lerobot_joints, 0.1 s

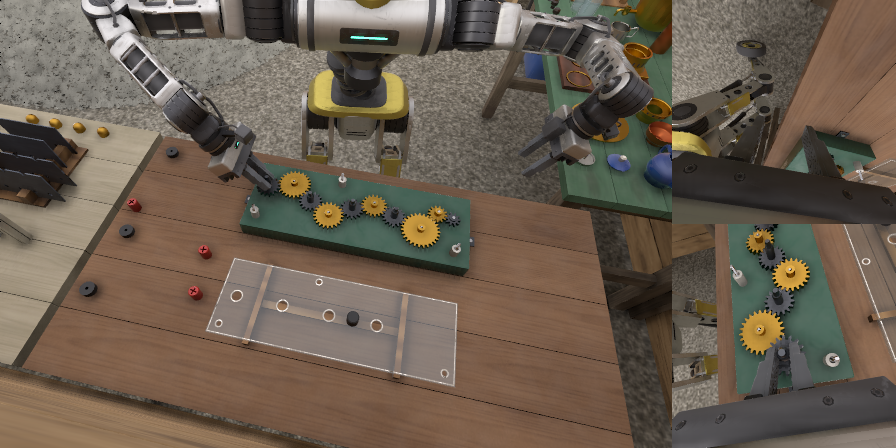R joints 111 83 -118 129 -67 55 -46, 333 -206 934, 7 58 -81, 99 -14 -1, 15. L joints 128 109 -117 123 -73 99 -75, 259 373 950, -4 -37 -93, 100 -9 0, 48. Torso joints 378. Base. Camera 809 -50 1559, -51 0 -86, -4 100 2
{"right_j1.pos": 110.8, "right_j2.pos": 83.2, "right_j3.pos": -118.5, "right_j4.pos": 129.0, "right_j5.pos": -67.5, "right_j6.pos": 55.4, "right_j7.pos": -46.3, "right_grip.pos": 14, "left_j1.pos": 127.6, "left_j2.pos": 109.0, "left_j3.pos": -116.9, "left_j4.pos": 122.9, "left_j5.pos": -72.9, "left_j6.pos": 99.0, "left_j7.pos": -74.6, "left_grip.pos": 44, "t1.pos": 378.4, "forward.pos": 0.0, "left.pos": 0.0, "turn_left.pos": 0.0}

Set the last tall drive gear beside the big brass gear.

{"right_j1.pos": 110.3, "right_j2.pos": 83.2, "right_j3.pos": -118.6, "right_j4.pos": 129.0, "right_j5.pos": -67.8, "right_j6.pos": 54.9, "right_j7.pos": -46.5, "right_grip.pos": 0, "left_j1.pos": 127.6, "left_j2.pos": 109.0, "left_j3.pos": -116.9, "left_j4.pos": 122.9, "left_j5.pos": -72.9, "left_j6.pos": 99.0, "left_j7.pos": -74.6, "left_grip.pos": 44, "t1.pos": 378.5, "forward.pos": -0.2, "left.pos": 0.0, "turn_left.pos": 0.0}
